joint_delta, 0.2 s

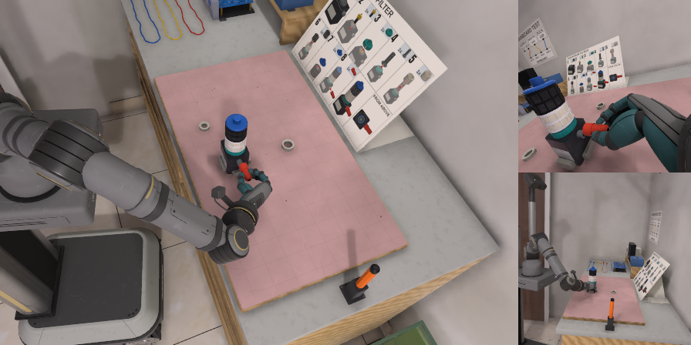R joints 46 56 21 83 57 68 -58, 524 -42 83, -21 87 -44, 97 24 0, 9, tips 13 28 104, 18 50 105, 4 50 105. Torso joints 574. Camera 420 -524 856, 14 53 -84, 99 -13 9

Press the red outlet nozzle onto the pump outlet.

R504526502495509500492491t500513495i499492497m500494497
